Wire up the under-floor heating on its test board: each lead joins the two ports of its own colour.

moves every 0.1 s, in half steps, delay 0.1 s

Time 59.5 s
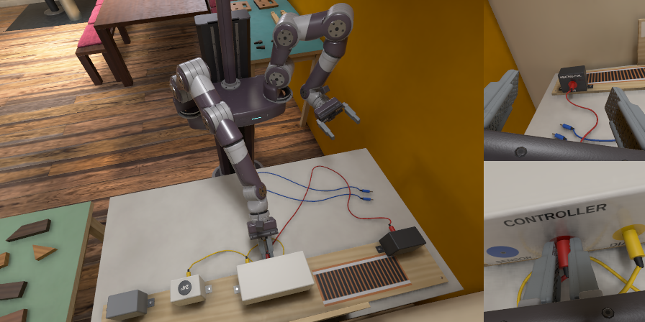C552 R512709306517560422402500479014e474629395 L586658405541507409415540465094e572586454

hold
R502494486494500499500
R499496498497500500500
R498496501
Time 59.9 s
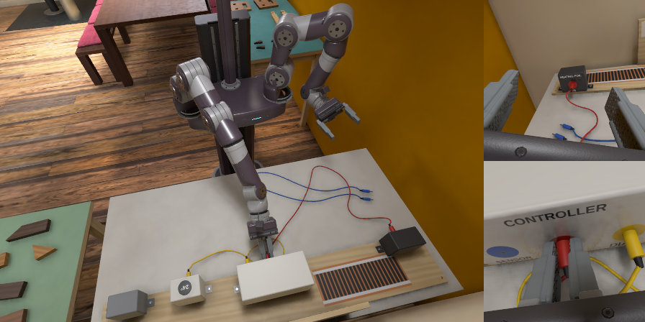C552 R512709306516560422402500479014e474629395 L587658404541508409415540465094e572586454

R498498501
hold
R497498500500500500500
hold
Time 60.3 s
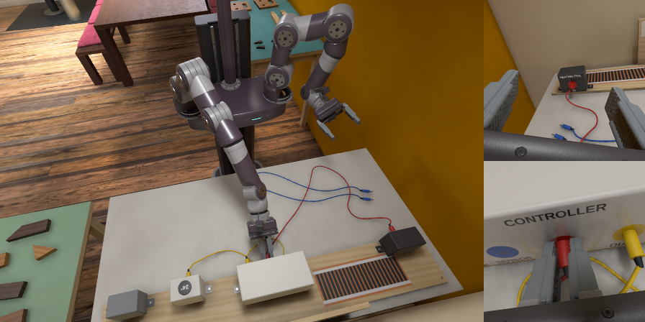C552 R512709306516560422402500479014e474629396 L587658404541508409415540465094e572586454

hold
R498498501500500500514 L510506500503496498500
R497496502500500500516 L526516498508492497496
R496486508 L551528494515484494500
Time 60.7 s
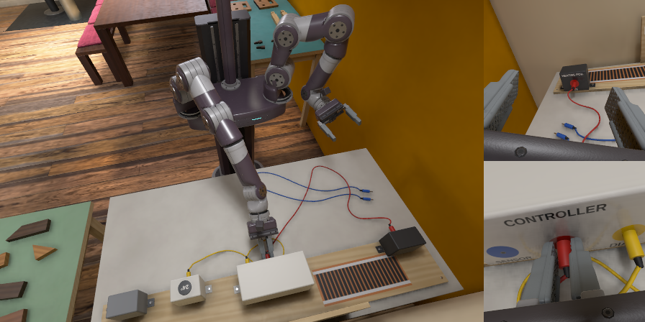C552 R512709306516560422402500479029e474629396 L588659403543509410416542464094e572586454

R492476516500502500503 L575540493521476492495
R482462526 L600546492523466490500
R467454533502506499503 L614548491524456492496
R440456533502512499500 L614544489522450496500
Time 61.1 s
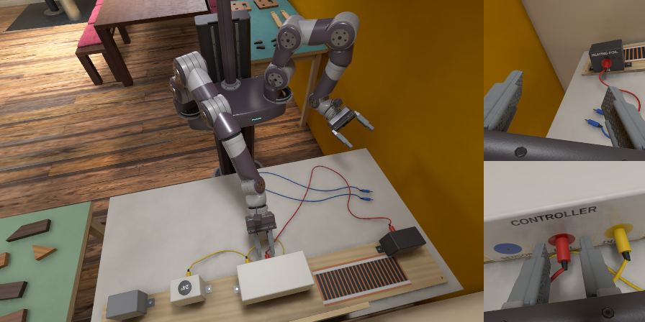C552 R509703310516560422402500480036e472624398 L607668401560518422427552456082e574589447

R413468531504518499503 L603536487516446501495
R393476528504522499500 L585532486508444507500
R387480526506526501503 L564532482501442512495
R385482527506526501500 L535534473493444518500
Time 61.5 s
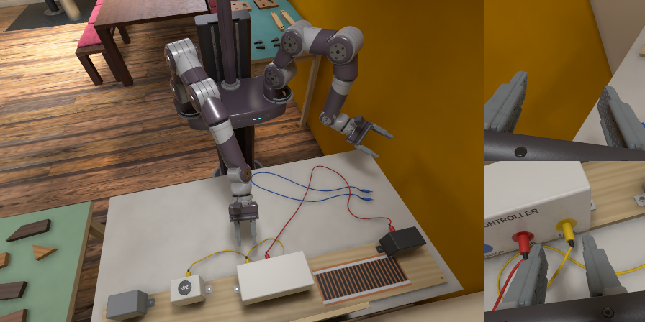C552 R492696316506562422400501493042e465613405 L627677398583525451446556437072e573593433

R385480527506526501504 L509538466484448525496
R382480527506526501500 L481546454477450533500
R383482528504526499503e463460511 L457552443473454538495e473508461
R383482528504526499500 L432558431469462541500
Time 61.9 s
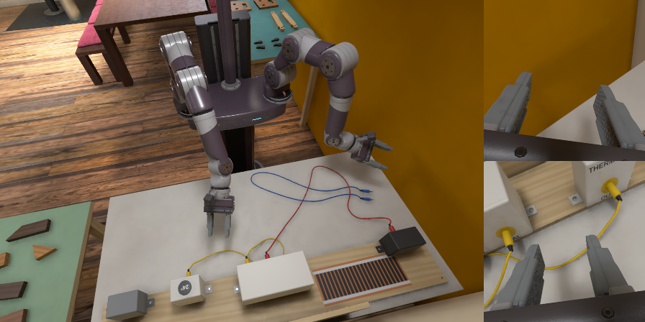C552 R465692323491565425401502514049e454603410 L627688387589541482467535412063e563598416

R385480527506526501503 L419556426466468541500
R383482528506528501500 L417550430469474539500
R386482529506528501503e481486504 L427538440474482532497e469504466
R386482531506526501500 L446526455481490524500
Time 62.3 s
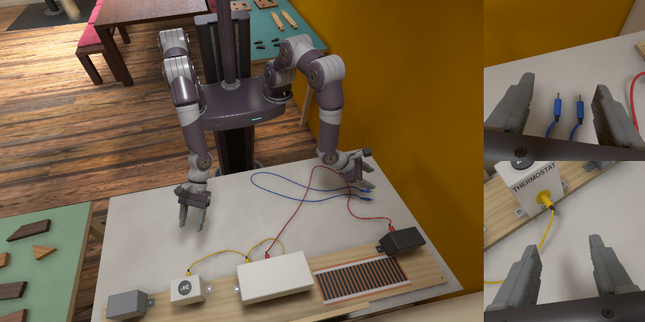C552 R444689327479567429405502530055e448598413 L612697374580559488478509403060e556600409

R387480530506526501503 L467514473488494514500
R392482529506524501500 L484506489495498506500
R399482526504524499500
R423486521503518500500
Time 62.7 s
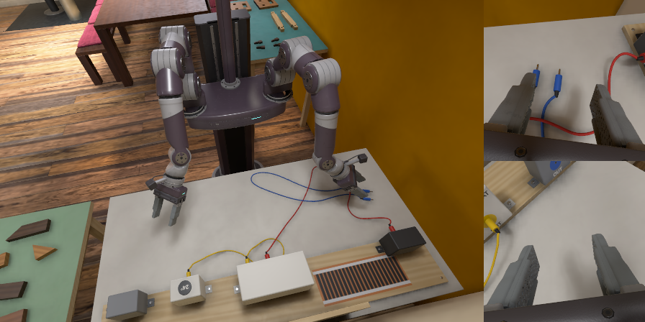C552 R421685333468570436411501546058e440593416 L606701369575565487482500402060e552601405

R450490513501512502500
R474496509
R491498504
R497498502500502500500
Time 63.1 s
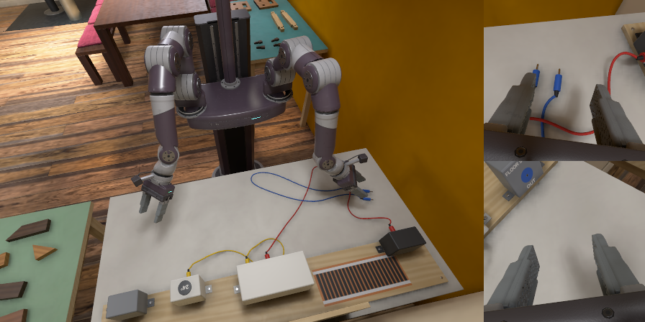C552 R412684336463570439414500552058e436591417 L606700369575565486482501402060e552601406

hold
R500498503
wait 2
R501498502
L502500503
R501498502
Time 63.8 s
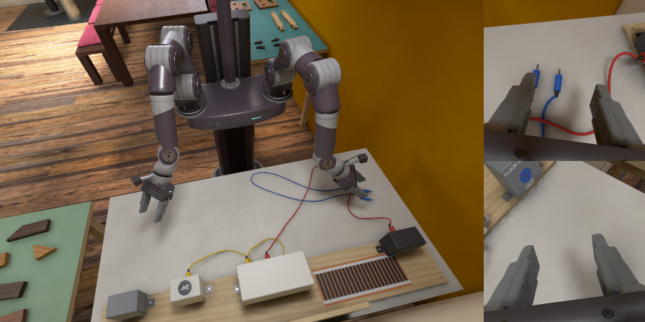C552 R412683336463570440415500553058e437591417 L606700369575565486482501402060e552601406

hold
hold
hold
L508512501498500501493
L520530500498498501479
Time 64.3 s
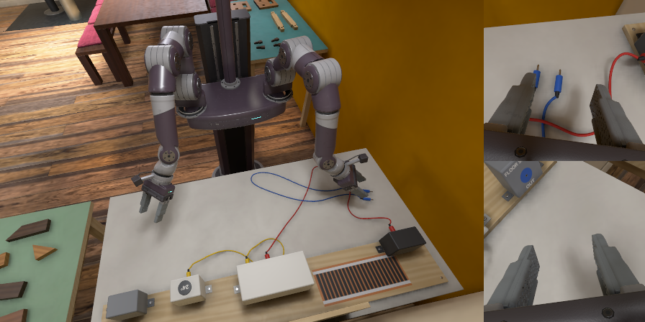C552 R412683336463570440415500552058e437591416 L606701369575565486482501402060e553601406

L534552499
L542564499500498500493
L537564499
L526556501
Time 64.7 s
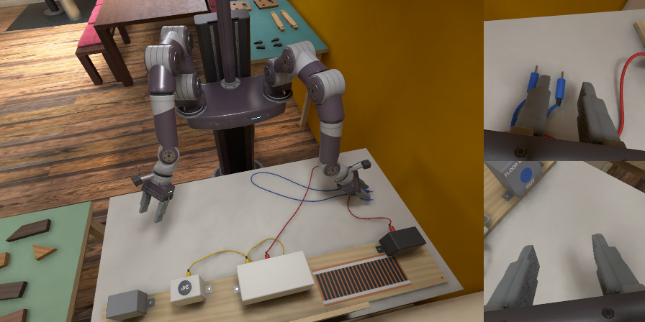C552 R412683336463571440415500552058e437591416 L613711368575565488483500401032e558610403

L511540502
L501522502498500501500
hold
hold
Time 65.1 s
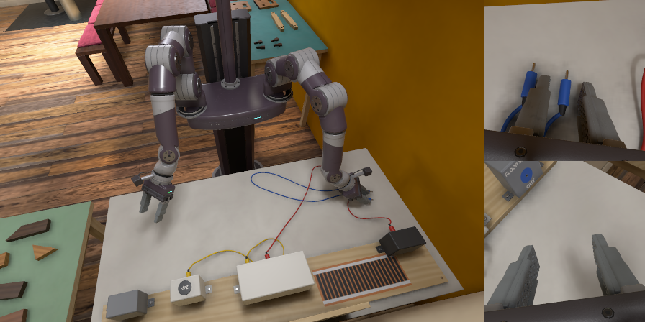C552 R412683336463570440415500552058e437591417 L616720368574566488484500401032e561619402

hold
L498500501500500500468
hold
hold
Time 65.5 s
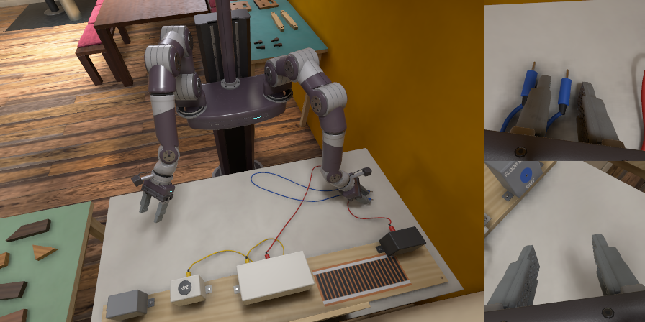C552 R412683336463570440415500552058e437591416 L616720369575566488484500401015e561619402

L502500499
hold
hold
L500488500500502500500
L497474500500506500500
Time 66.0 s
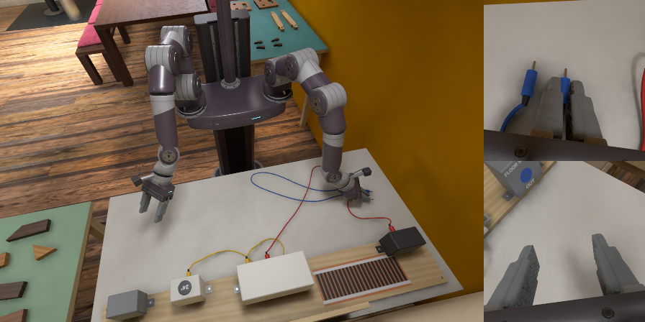C552 R412683336463570440415500552058e437591416 L616720368574566488484500401011e561619402

L492452496500510500500
L483436490500516500500
L466436481500520500500
L447450473500526500500
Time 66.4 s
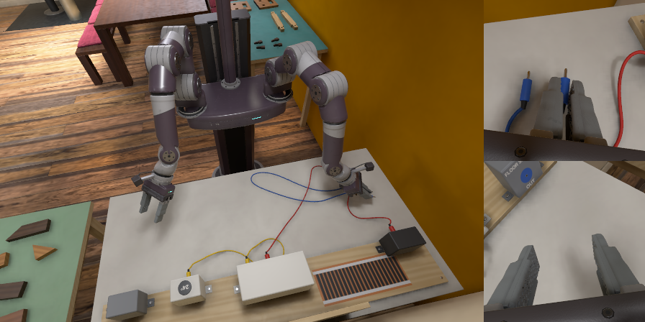C552 R412683336463570440415500553058e437591417 L612708366572566479472500404011e558608405

L425468461500530500500
L409482453500534500500
L401488449500536500500
L399490449498536501500
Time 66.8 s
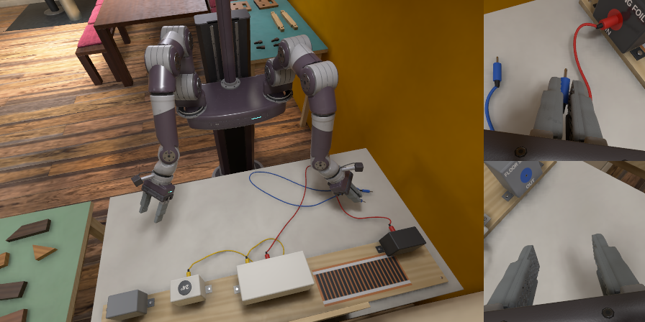C552 R412683336463570440415500553058e437591416 L597704358567566465453500411011e551603406

L399490449498536501500
L400490450500536500500
L399490449500538500500
L397490450500538503500
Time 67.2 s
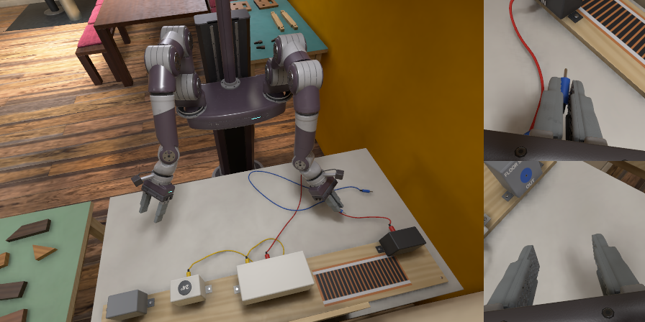C552 R412683336463570440415500553058e437591416 L576702347556565449432501426011e541601406

L397490450500538503500
L398490452498536501500
L398490452500536500500
L398490452500536500500
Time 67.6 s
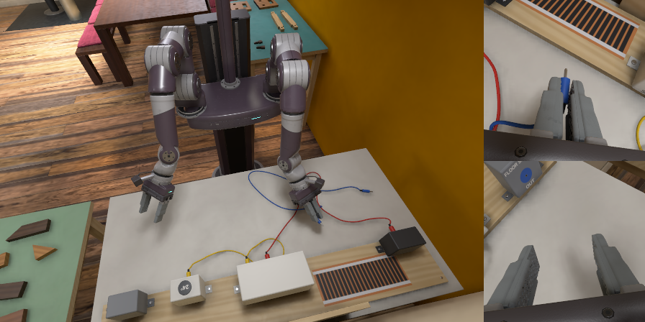C552 R412683336463570440415500553058e437591416 L554700337540566436415500447011e532600406

L404492450498536501500
L411496449498534501500
L426502448498530501500
L443504451498526501500
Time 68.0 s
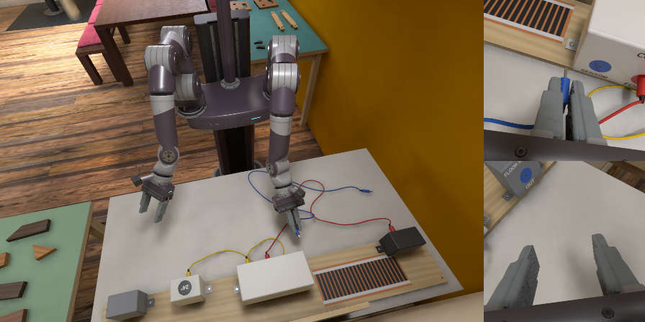C552 R412683336463570440415500552058e437591416 L533699325522566428404500471011e524603404

L464506462501520502500
L479504476501512502500
L490502487498506501500
hold
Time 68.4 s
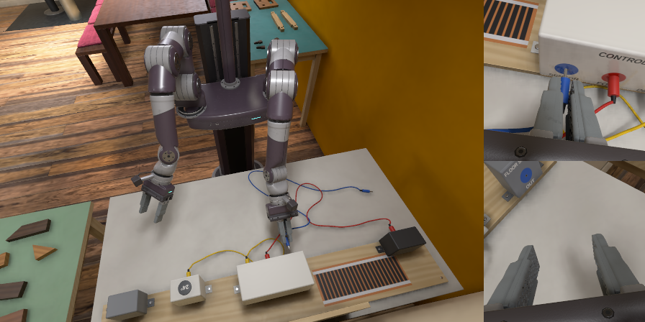C552 R412683336463571440415500552058e437591417 L527701319514566426402500481011e524606402

hold
L501496502500500500500
hold
hold
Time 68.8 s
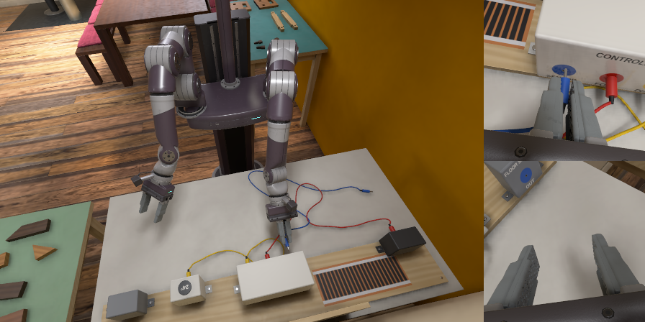C552 R412683336463571440415500552058e437591417 L527701319514566426402500481011e524606402

L501508502
L500520500
L500534497
L501538494
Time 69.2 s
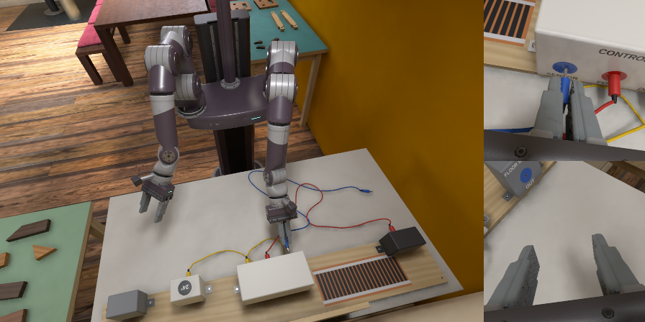C552 R412683336463571440415500552058e437591417 L527704319514566426402500481011e524608401

L502530493
L504514489
L505502486
L503498488
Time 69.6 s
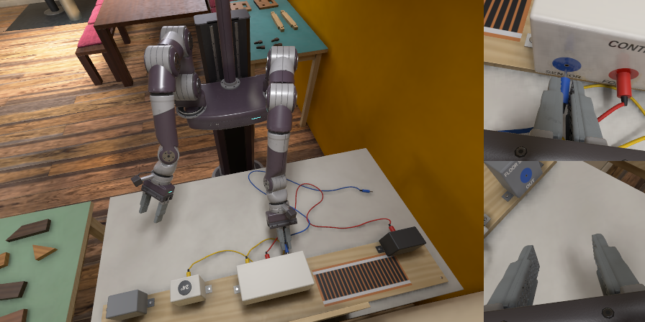C552 R412683336463571440415500552058e437591417 L527709316514566426402500481011e524615399

L503498490
hold
L503496498
hold
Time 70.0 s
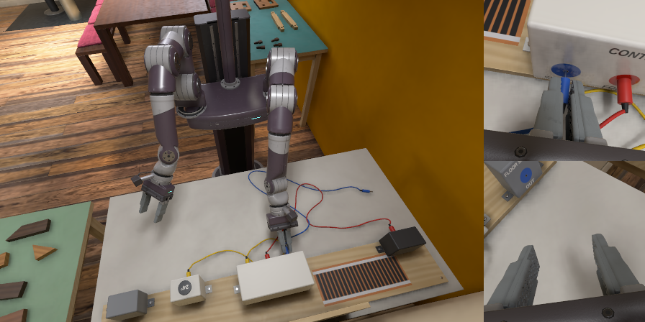C552 R412683336463571440415500552058e437591417 L528710314514566426402500481011e524615398

hold
L502496493496500498500
L503494488
L504492482
L506492478496500501500
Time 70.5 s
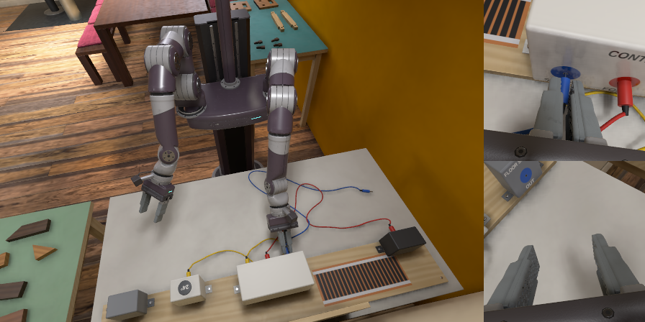C552 R412683336463570440415500552058e437591416 L528710313514566426402500481011e524616397

L506492475
L508492471493500498500
L508492471
L507492472
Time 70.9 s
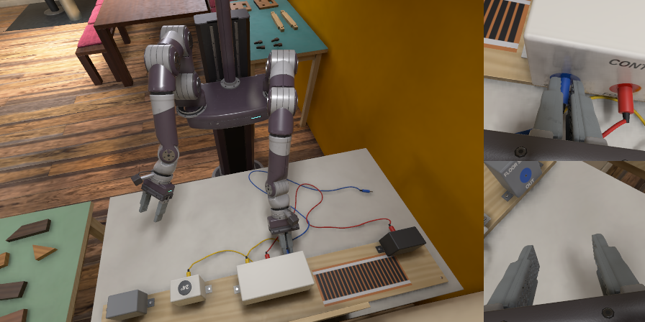C552 R412683336463570439415500552058e437591416 L528710312514566426402500482011e525617397

hold
L506490478
L503492490493500500500
L501494504496500501500
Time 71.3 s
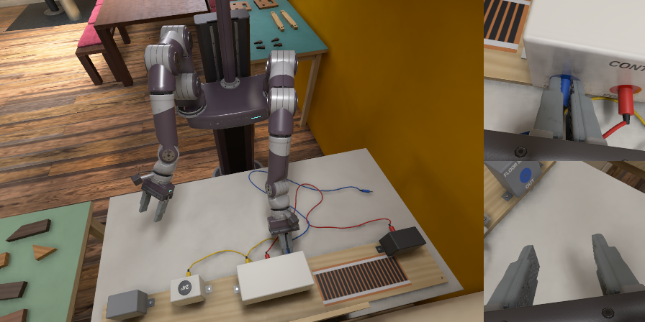C552 R412683336463570440415500552058e437591416 L528710311514566426402500482011e525617397

L500494507
hold
R500494507500500500500 L499496506500500500500
hold
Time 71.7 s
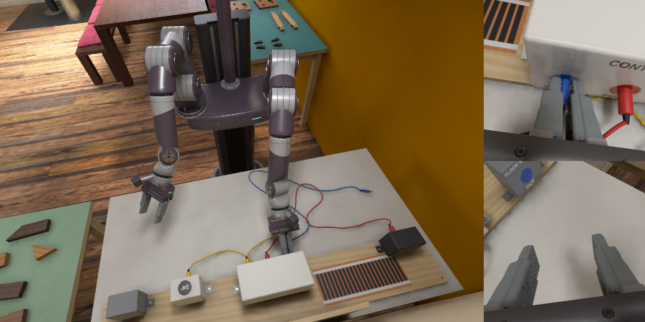C552 R412683335463571440415500552058e437591416 L528710311514565426402500482011e525616397

hold
L499496506500500500514
hold
hold
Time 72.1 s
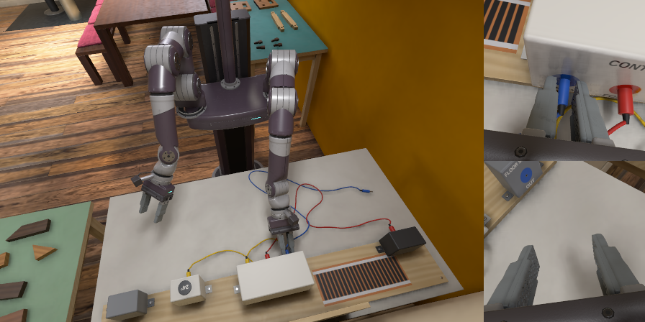C552 R412683336463571440415500552058e437590417 L528709312514566426402500482025e524616397

hold
L502498503
L500488507
L501476514500500500504
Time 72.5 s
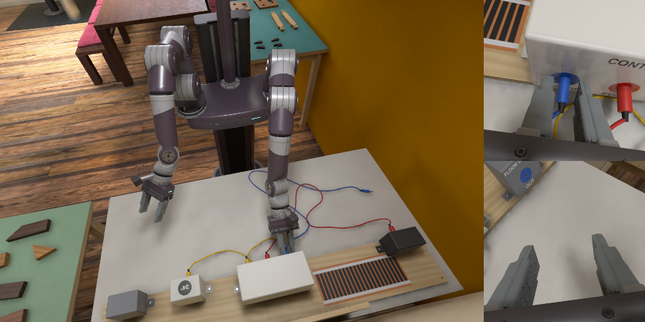C552 R412683336463571440415500552058e437590416 L528709312514566426402500482025e524615398

R500498503 L505464526500496500500
L513458538500492500507
L536464548500484500500
L559476555501476502504
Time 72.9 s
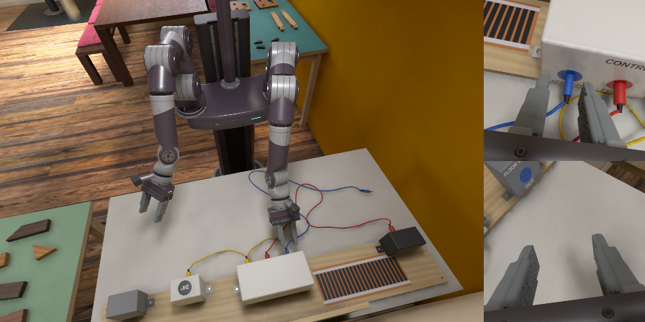C552 R412683336463571440415500552058e437590416 L531701320518566427403500476033e525606402

L579488561500468500500
L587496565500464500504
L592500568500462500500
L593500570502460499503
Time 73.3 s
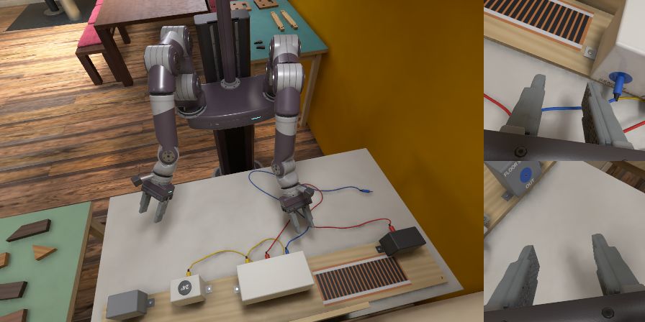C552 R412683336463571440415500552058e437590416 L546699331532566432410499456041e528602405

L590500570502460499500
L592498571502460499504
L592498571500462500500
L590500570500462500504
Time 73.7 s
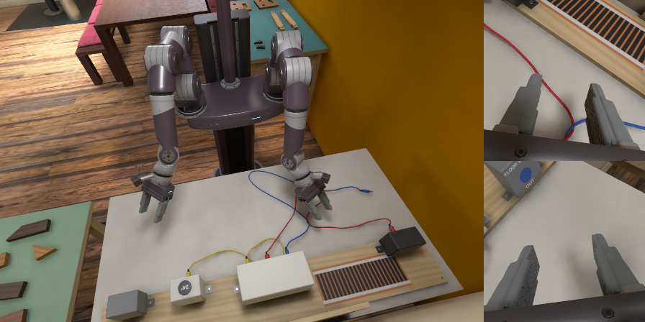C552 R412683336463571440415500552058e437590416 L565699344550566444425499434048e534599407

L590500570500460500500
L592498571502460499504
L590498572503462500500
L588500574502462499503
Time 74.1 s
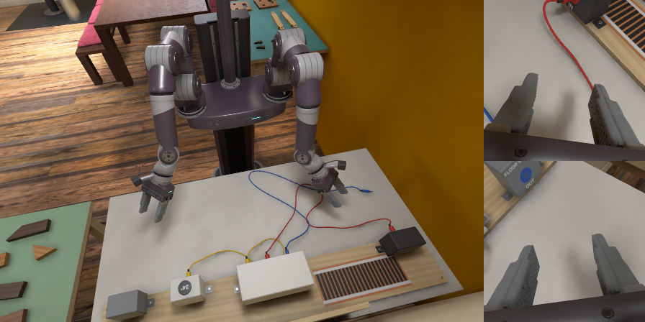C552 R412683336463571440415500552058e437590416 L584699358562567459446499416056e541598410

L586502570500462500500
L582508568500462500500
L573518560502466499500
L560526553502472499500
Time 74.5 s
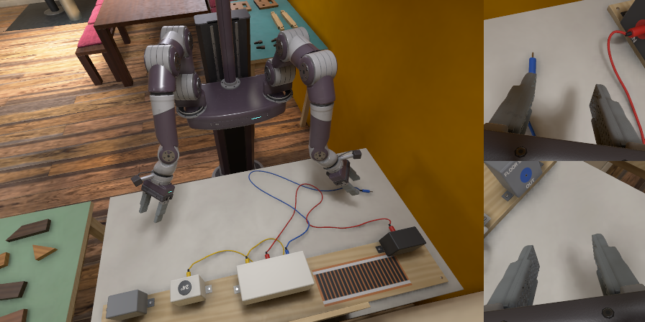C552 R412683336463571440415500552058e437590416 L602701372571567477470499405059e550598412

L542524539500480500500
L527516525500488500500
L512508513
hold
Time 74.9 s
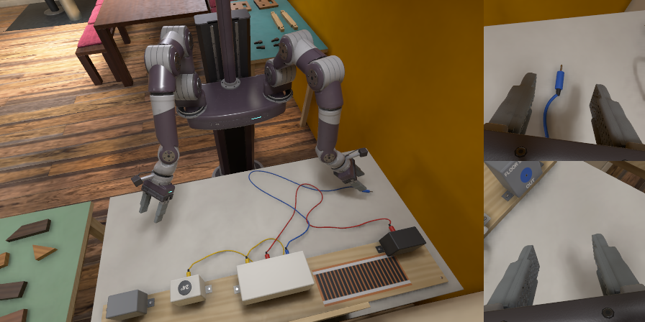C552 R412683336463571440415500552058e437590416 L610705379573567486482500402059e556602411

hold
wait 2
L508508501500498500493
L519522498499498498478
L530540497
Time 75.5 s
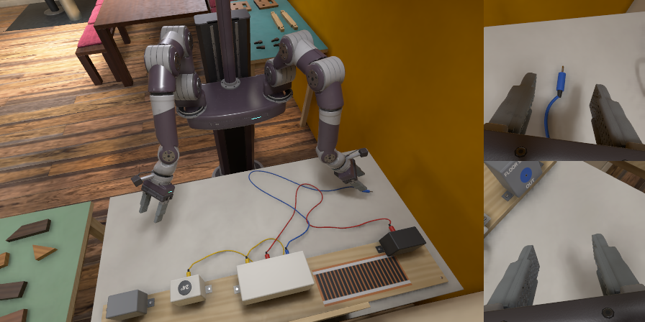C552 R412683336463571440415500552058e437590416 L610706379573567487482500402052e557603411

L538550497500500500495
L530548497
L520542500
L507528500
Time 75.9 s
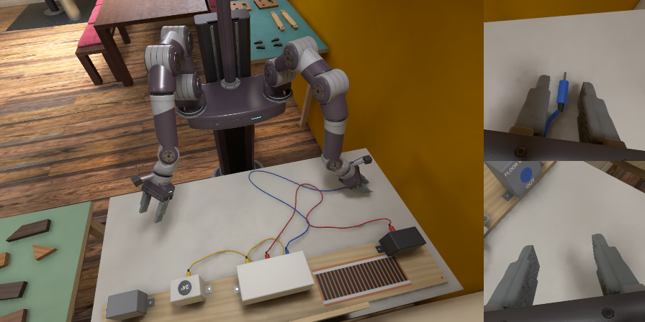C552 R412683336463571440415500552058e437590416 L617716378573567487483500401032e562613409

L501514502
L498504501
L498502501500500500468
hold
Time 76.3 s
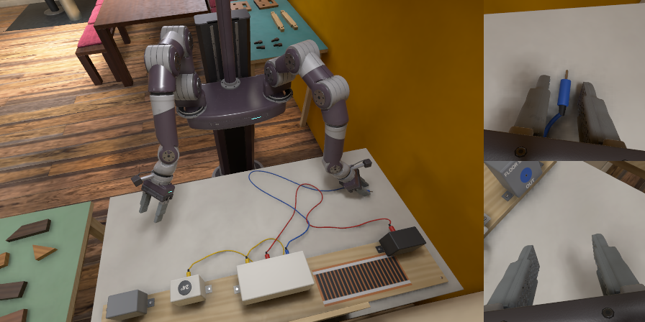C552 R412683336463571440415500552058e437590416 L618720377573567487483500402032e563617408

hold
hold
hold
hold
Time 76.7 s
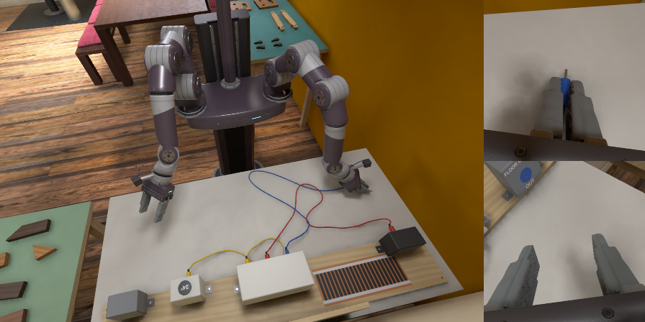C552 R412683336463571440415500552058e437590416 L618720378574567488483500401011e563618408

L499488498498502501500
L496474498498504501500
L490450497500508500500
L481436494500510500500
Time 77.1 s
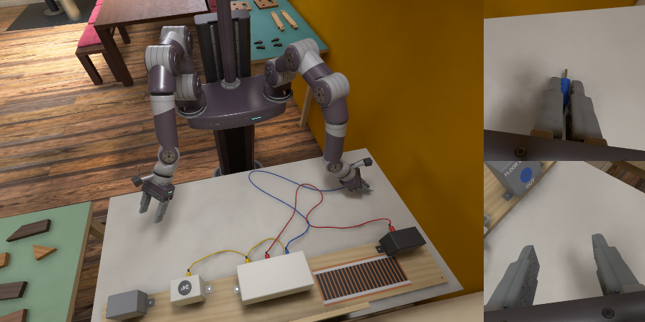C552 R412683336463571440415500553058e437590416 L618717377573567486481500402011e563615409

L461438485500514500500
L439454473500518500500
L420472460500522500500
L406486456500524500500
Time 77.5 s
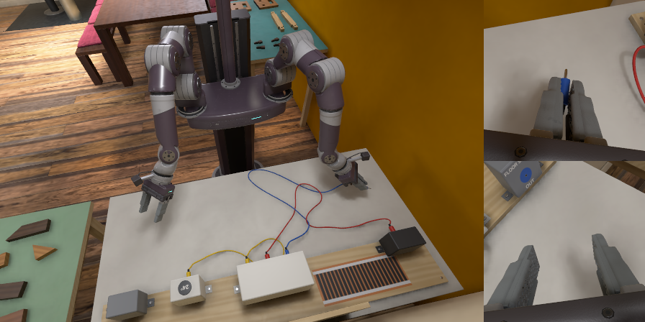C552 R412683336463571440415500553058e437590416 L608706373571567477470500405011e557604411

L399490453500524500500
L397492453500524500500
L397492453500524500500
L398492454500524500500
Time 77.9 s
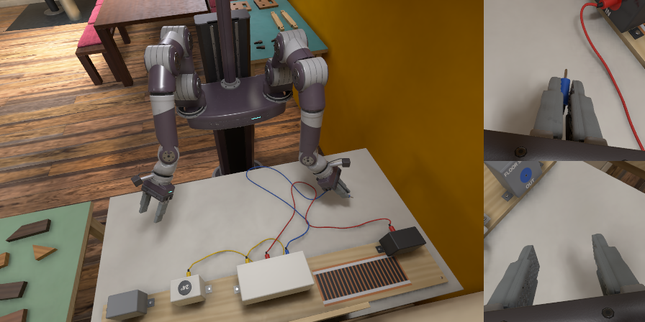C552 R412683336463571440415500553058e437590416 L587704363566566465454500411011e545601409

L398492454498526501500
L395492454498526501500
L395492454501526502500
L397492453501524502500
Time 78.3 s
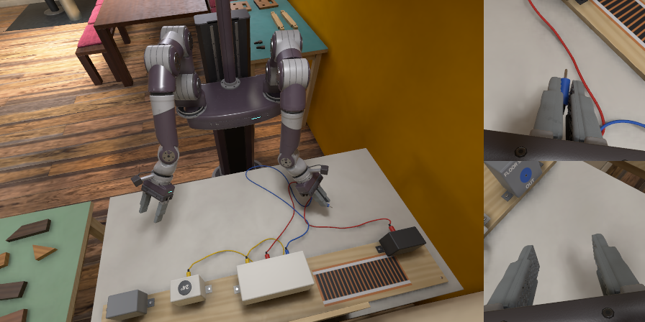C552 R412683336463571440415500553058e437590416 L562702352558566453437501423011e529600408

L397492453498524501500
L396492456498526501500
L396492456500526500500
L396492456500524500500
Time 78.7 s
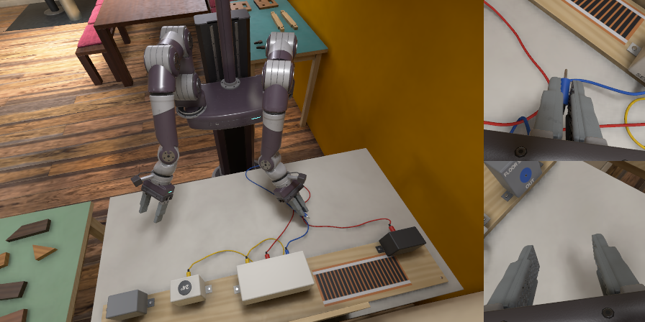C552 R412683336463571440415500553058e437590416 L543701344550566444425500433011e521601407

L395492454498526501500
L395490454500526503500
L396490456500526503500
L397492457498524501500
